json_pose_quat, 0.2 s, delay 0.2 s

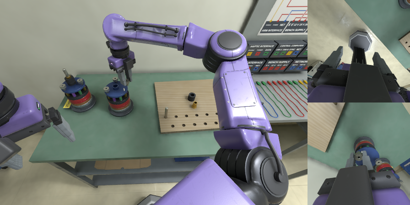R 568 -207 211, -1 0 -100, -26 96 0, 24. L 350 85 306, 0 0 -100, 0 -100 0, 94. Base. Head -34 49. Camera 115 -44 591, 55 -37 -75, -57 -83 0
{"right": {"position": [0.568, -0.207, 0.211], "rotation": [0.006, 0.132, -0.991, 0.000], "gripper": 0.024}, "left": {"position": [0.350, 0.085, 0.306], "rotation": [0.000, -1.000, 0.000, 0.000], "gripper": 0.094}, "base": [0.000, 0.000, 0.000], "head": [-0.600, 0.848]}

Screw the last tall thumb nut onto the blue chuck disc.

{"right": {"position": [0.581, -0.192, 0.213], "rotation": [-0.001, 0.148, -0.989, 0.001], "gripper": 0.016}, "left": {"position": [0.349, 0.085, 0.306]}}
